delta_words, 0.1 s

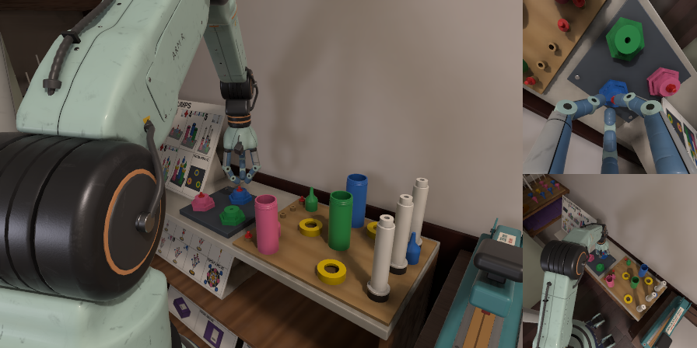R -71 353 802, -3 100 1, -88 -3 48, 15, tips 0 -15 147, 14 8 147, -13 8 147. Base. Camera 448, -2 40 92, 100 5 0

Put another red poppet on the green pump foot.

R right 26 up 6 near 37 ccw 7 close 1t500501500i500500500m500500500 B500500500
